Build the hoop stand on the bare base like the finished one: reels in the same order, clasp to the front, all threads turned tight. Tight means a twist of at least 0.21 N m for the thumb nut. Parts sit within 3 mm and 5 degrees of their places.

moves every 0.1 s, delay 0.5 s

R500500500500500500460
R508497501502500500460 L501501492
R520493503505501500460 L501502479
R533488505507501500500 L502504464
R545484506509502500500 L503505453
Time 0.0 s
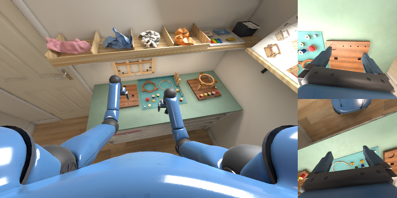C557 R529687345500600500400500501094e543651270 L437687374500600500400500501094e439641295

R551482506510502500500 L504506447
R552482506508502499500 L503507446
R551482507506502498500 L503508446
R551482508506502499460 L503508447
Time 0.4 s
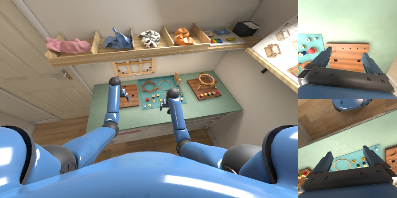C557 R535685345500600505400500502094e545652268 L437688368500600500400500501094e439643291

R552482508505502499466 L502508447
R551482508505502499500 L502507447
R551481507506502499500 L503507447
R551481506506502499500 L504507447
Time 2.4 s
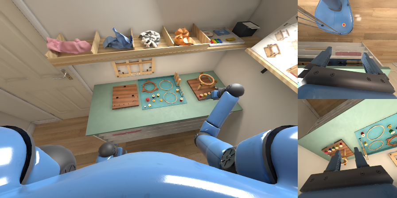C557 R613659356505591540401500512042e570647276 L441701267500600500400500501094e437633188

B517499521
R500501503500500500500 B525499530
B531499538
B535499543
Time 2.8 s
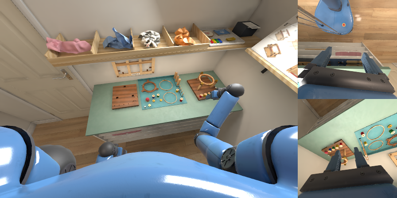C557 R613660356505591540401500512042e570647276 L441701268500600500400500501094e437633188

R499501503 B537499546
B536499547
B534499545
B530499539
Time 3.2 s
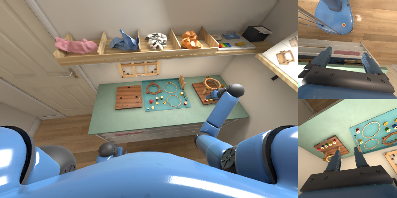C557 R613659356505591541401500512042e570647275 L441701268500600500400500501094e436633189

B525500532
B518500524
B511499514
hold
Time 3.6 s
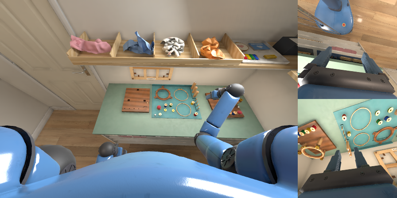C557 R613660355505591540401500512042e570647272 L441701267500600500400500501094e436633187

hold
hold
hold
hold
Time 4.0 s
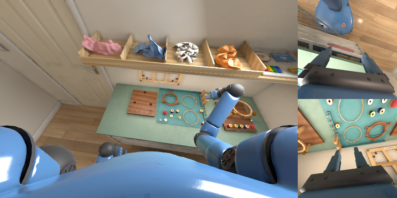C557 R613660355505591540401500512042e570647274 L441701267500600500400500501094e437633187

hold
hold
hold
hold
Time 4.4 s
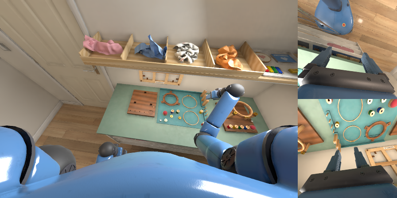C557 R613659356505591541401500512042e569647277 L441701268500600500400500501094e437633189

hold
R500500499 L500500499
R500504500e500504500 L500504500e500504500
R500509501e500509500 L500509501e500509500
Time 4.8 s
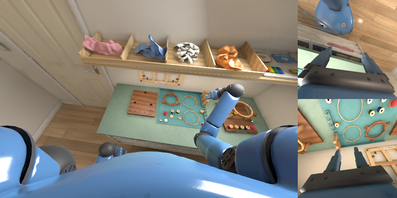C557 R613660355505591540401500512042e570647275 L441701267500600500400500501094e437633188

R500513501e500514500 L500513501e500514500
R500517500e500518500 L500517500e500518500
R500521499e500521500 L500521500e500521500
R500525499e499522498 L500525499e500522500
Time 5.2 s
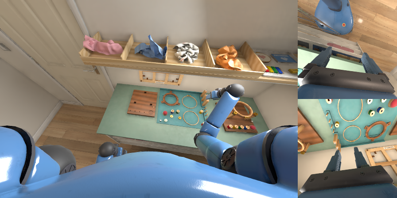C557 R613660356505591541401500512042e570647277 L441701268500600500400500501094e437633189

R500526500e499522498 L500526500e500521500
R500522501e499521499 L500522500e500521500
R500519501e500520500 L500520500e500520500
R500519500e500520500 L500520500e500520500
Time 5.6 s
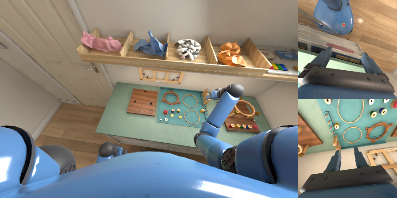C557 R613660356505591540401500512042e570646276 L441701267500600500400500501094e437632188

R500519499e500520500 L500519500e500520500
R500520499e500520500 L500519500e500520500
R500519500e500520500 L500519500e500520500
R500520500e500520500 L500520500e500520500
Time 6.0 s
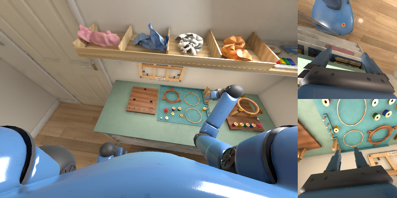C557 R613661356505591540401500512042e569646276 L441703268500600500400500501094e437632189

R500519500e500520500 L500519500e500520500
R500520500e500520500 L500520500e501520500
R500519500e500520501 L500519500e501520500
R500519500e500520500 L500519500e500520500
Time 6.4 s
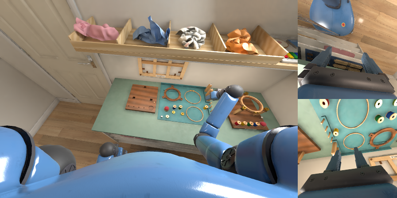C557 R613661356505591540401500512042e569646275 L441703268500600500400500501094e437632189

R500519500e500520500 L500520500e500520500
R500519500e500520500 L500520500e500520500
R500519500e500520500 L500519500e500520500
R500519500e500520500 L500519500e500520500
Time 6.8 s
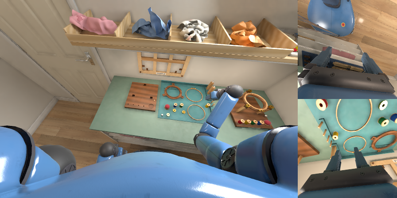C557 R613661356505591540401500512042e569646275 L441703268500600500400500501094e437632189

R500520500e500520500 L500520500e500520500
R500519500e500520500 L500519499e500520500
R500519500e500520500 L500519500e500520499
R500517500e501519501 L500517500e500520500
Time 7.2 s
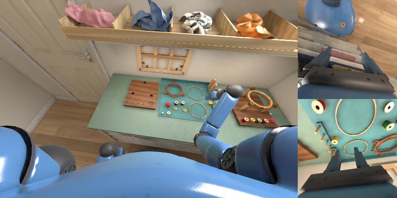C557 R613661356505591541401500512042e569646275 L441703268500600500400500501094e437632189

R500513500e501518502 L500513500e500519499
R500508500e501512502 L500508500e500512499
hold
hold
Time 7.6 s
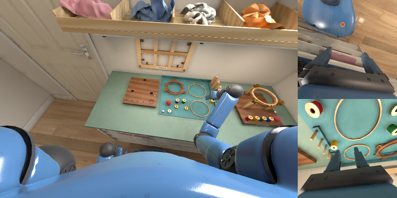C557 R613661356505591541401500512042e569646276 L441703268500600500400500501094e437632189

hold
hold
hold
R507494506498500500500
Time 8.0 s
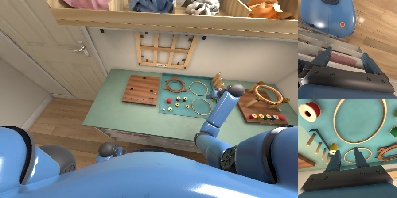C557 R613659356505591541401500512042e570647276 L441701268500600500400500501094e437633188

R515487512496501500500
R522480519495501501500
R527476524494501501500
R531473526494501500500
R531473525495502499500
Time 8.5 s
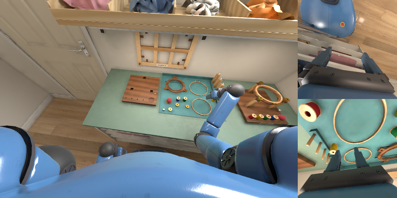C557 R613659356505592540401500512042e570647276 L441701268500600500400500501094e437633188

R530474524494502500500
R528475523493501501500
R524480520493501501500
R518486516494501501500
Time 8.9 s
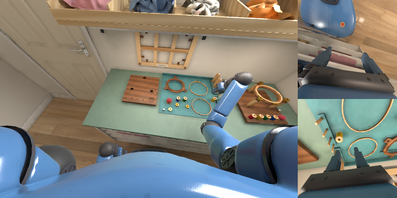C557 R624650365505595532401500514042e579638289 L441701268500600500400500501094e437633188

R511492510496501501500
R506497505
R503500502
hold
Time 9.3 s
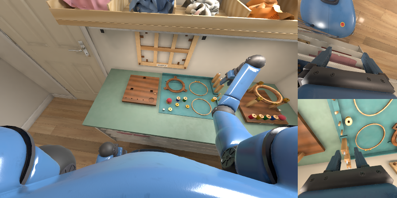C557 R637639375504597523401500516042e591620303 L441701268500600500400500501094e437633188

hold
hold
hold
R498508502499499500500
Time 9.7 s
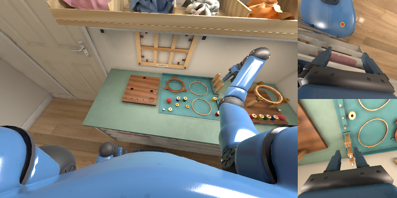C557 R642636379503598517401500517042e595609309 L441701268500600500400500501094e437633188

R497517504
R498524504
R499527502
R500524501
R500520500
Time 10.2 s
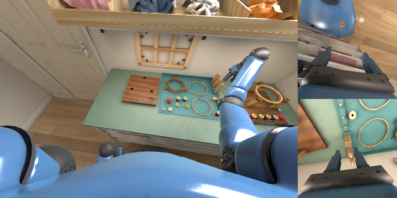C557 R642637379503598518401500517042e595609309 L441701268500600500400500501094e437633188

R500515499
R500512499
hold
R500501500
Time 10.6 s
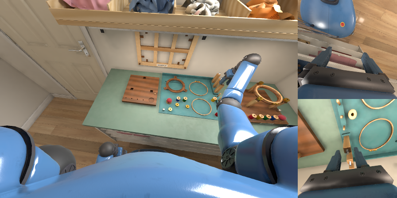C557 R641647381503599517401500516042e594611309 L441701268500600500400500501094e437633188

hold
hold
R500500500500500500470
hold
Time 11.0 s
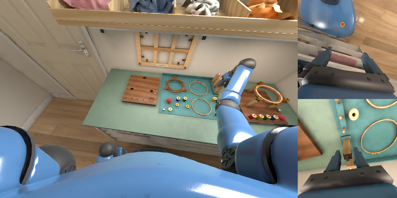C557 R641654381503599517401500516042e593613308 L441701268500600500400500501094e437633188

R500499500
hold
hold
hold
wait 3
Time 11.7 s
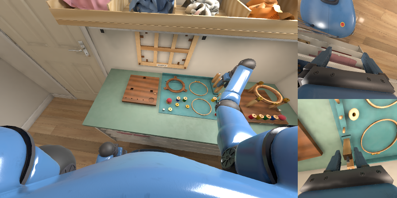C557 R641654381503599517401500516040e593613308 L441701268500600500400500501094e437633188

hold
R500490500
R496480500
R481480501
R463487501
R452492502502500499500
R448496503503500499500
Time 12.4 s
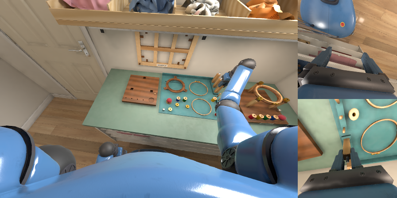C557 R641654381503599517401500516023e593613308 L441701268500600500400500501094e437633188

R447498503505500498500
R448498503508499497500
R448498503508499498500
R447498503506500499500
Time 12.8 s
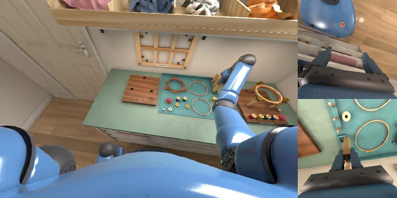C557 R632646381503598517401500516023e589616308 L441701268500600500400500501094e437633188

R447499503505500500500
R447499504504500501500
R447499503504500502500
R447499502503500502500
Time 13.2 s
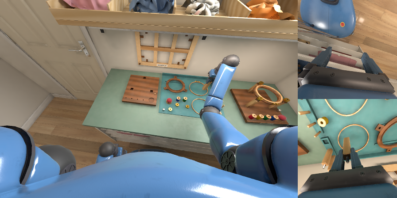C557 R610645383507596525401503516023e576627305 L441701268500600500400500501094e437633188

R447499502502500502500
R447498503502499502500
R447498502502499502500
R447499502501500503500
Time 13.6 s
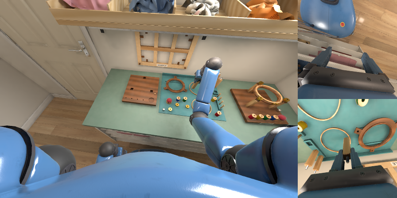C557 R586644384508594533401502516023e564634301 L441701268500600500400500501094e437633188

R447499502500500503500
R447499502499499503500
R446499501
R447499501499500502500
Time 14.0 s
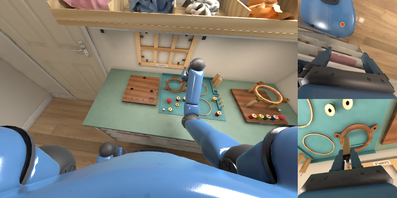C557 R563644386505593537401499516023e553637300 L441701268500600500400500501094e437633188

R447498501498500502500
R447499501497500502500
R447499501496499502500
R447499500495499501500
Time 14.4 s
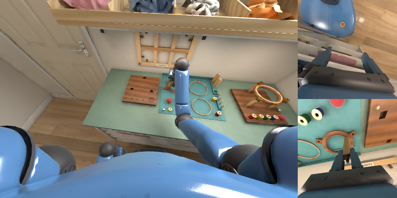C557 R539644387502593537401495516023e543636301 L441701268500600500400500501094e437633188

R448498500494500500500
R448499500493500499500
R448499499491500497500
R449499499491500496500
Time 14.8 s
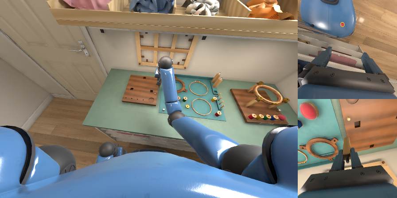C557 R515643388500594535401494516023e533633303 L441701268500600500400500501094e437633188

R450499500495500498500
R452500501
R458501501
R466501501
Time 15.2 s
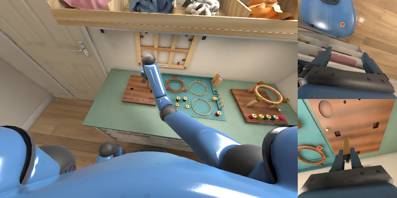C557 R492643388500597525401495516023e521624309 L441701268500600500400500501094e437633188

R478502501
R489503501
hold
R500500500
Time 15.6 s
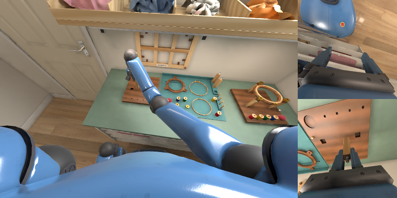C557 R470643389504599517401501516023e507609313 L441701268500600500400500501094e437633188

hold
hold
hold
hold
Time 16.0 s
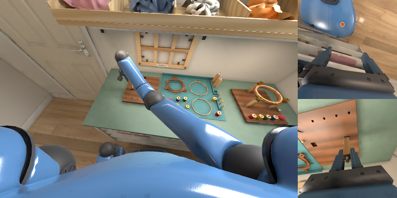C557 R459644389503598517401500516023e502602314 L441701268500600500400500501094e437633188

hold
R500501501
R500503502
R501504502
R501505501
R500505500
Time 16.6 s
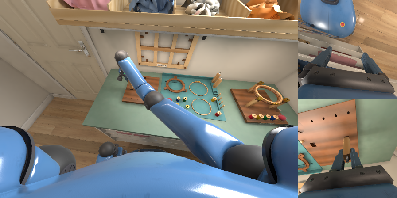C557 R459645389503598517401500516023e502602314 L441701268500600500400500501094e437633188

R500505500
R500505499
R500505499
R500504500
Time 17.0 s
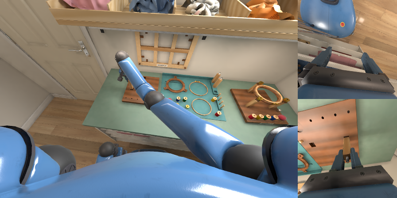C557 R459646390503598517401500516023e502602314 L441701268500600500400500501094e437633188

R500504500
R500505500
R500505500
R500505500
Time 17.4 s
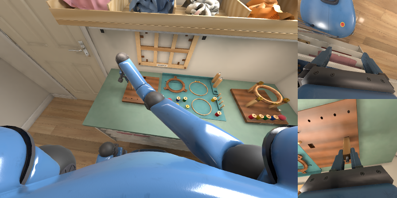C557 R459649390503598517401500516023e502602314 L441701268500600500400500501094e437633188

R500505500
R500505500
R500505500
R500504500
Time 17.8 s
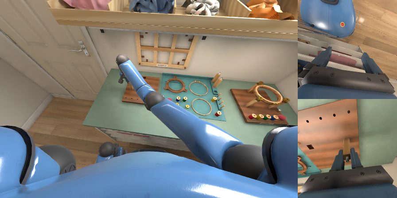C557 R459651390503598517401500516023e502603314 L441701268500600500400500501094e437633188

hold
hold
R500500500
hold
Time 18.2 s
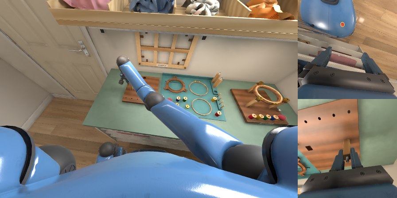C557 R459653390503598517401500516023e502603314 L441701268500600500400500501094e437633188

hold
hold
R500500500500500500517
hold
hold
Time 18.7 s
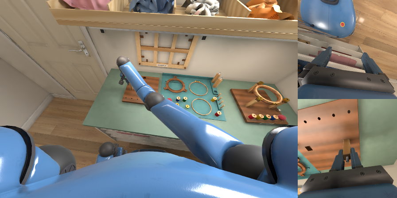C557 R459653390503598517401500516023e502603314 L441701268500600500400500501094e437633188

hold
hold
hold
hold
hold
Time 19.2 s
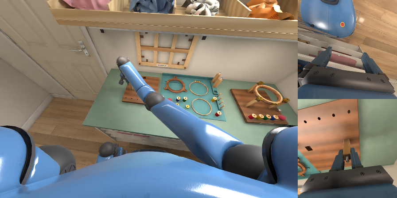C557 R459654390503598517401500516030e502603314 L441701268500600500400500501094e437633188

hold
R500490500
R501480500
R501474501
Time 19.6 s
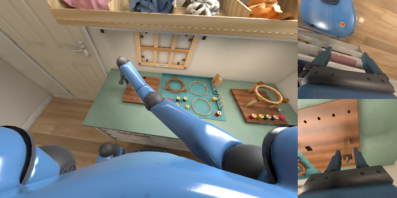C557 R459654390503598517401500516040e502603314 L441701268500600500400500501094e437633188

R504474500
R520477501
R537483502502500500500
R547488503504500500500
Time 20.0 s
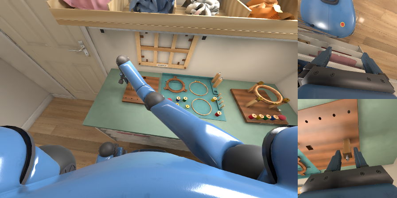C557 R459651390503598517401500516040e502603314 L441701268500600500400500501094e437633188

R552491503505500500500
R554492504508500502500
R553493504511500502500
R553493504511500501500
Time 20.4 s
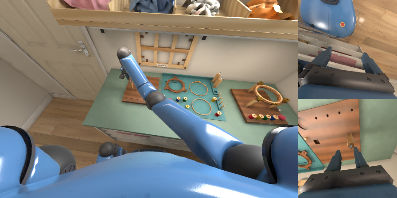C557 R465640390503598518401500516040e504603315 L442701268500600500400500501094e437633188

R553492504509500500500
R553493504507501499500
R553494504506501499500
R554495504505500498500
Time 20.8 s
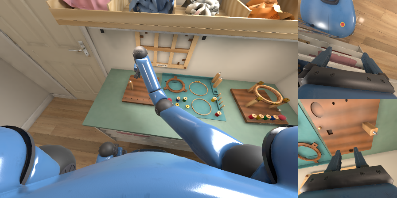C557 R488636391500596528401496516040e515617312 L441701268500600500400500501094e437633188

R554495503504500498500
R554495502503501498500
R554496502502501497500
R554497502501500497500
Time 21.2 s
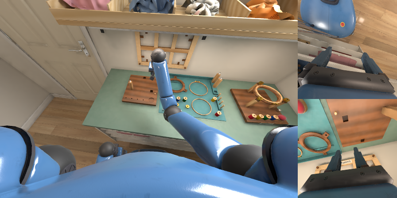C557 R511633393501591541401494516040e528627308 L441701268500600500400500501094e437633188

R553498502500500498500
R554500502499500498500
R553500502498500498500
R554500501498501498500
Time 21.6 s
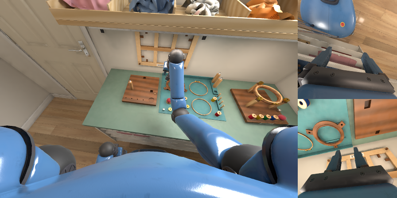C557 R535630394503589546401496516040e539631307 L441701268500600500400500501094e437633188

R554500501497501499500
R554502501496500500500
R553502501497500501500
R553503501499500500500
